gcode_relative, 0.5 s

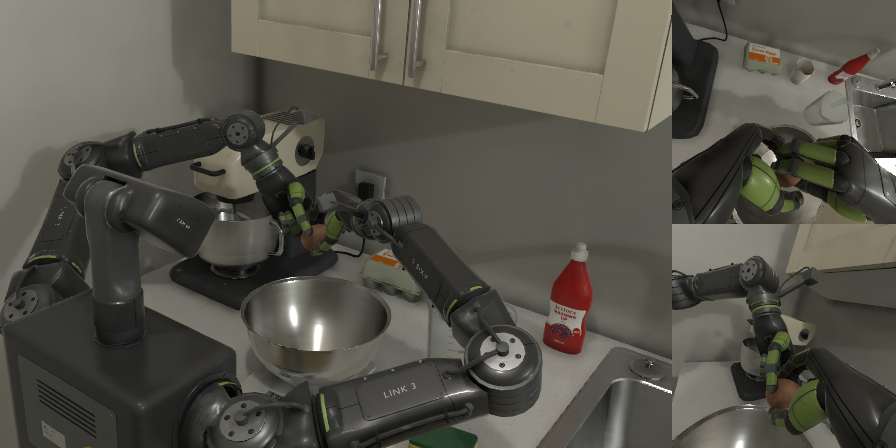R 437 -5 258, 2 59 -81, 63 62 47, 36, tips 15 19 125, 24 70 125, 6 71 125, -10 40 59, -21 40 54. L 441 -1 256, -33 -78 -54, -75 -13 64, 59, tips 15 -8 125, 24 -82 125, 6 -83 126, -10 -40 59, -22 -40 54. Camera -512 -713 776, 76 53 -38, 59 -81 5

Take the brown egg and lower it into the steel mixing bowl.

T1 G91 G1 X-2.0 Y-11.4 Z13.5 A-1.0 B0.5 C-0.1 S22.0
T1 M100 (ring) 0.1 1.6 -2.6
T1 M100 (little) -0.6 1.6 -2.8
T2 G91 G1 X2.9 Y8.4 Z4.9 A0.0 B0.0 C0.0 S58.1
T2 M100 (thumb) -0.1 -1.0 0.0
T2 M100 (ring) 0.1 1.6 4.4
T2 M100 (little) 1.4 1.7 5.0
